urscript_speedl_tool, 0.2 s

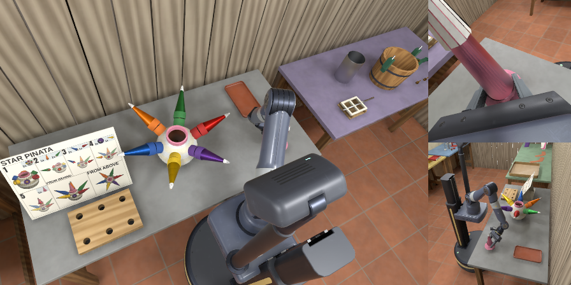R 491 1219 753, 72 67 -17, -24 1 -97, 55. Base. Camera 1275, 10 86 51, 99 -12 0

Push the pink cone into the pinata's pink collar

speedl(in_tool([0.096, 0.023, -0.164, 0.07, 0.02, -0.15]), a=5)
rq_move(162)
set_base([0.000, 0.000, 0.00])
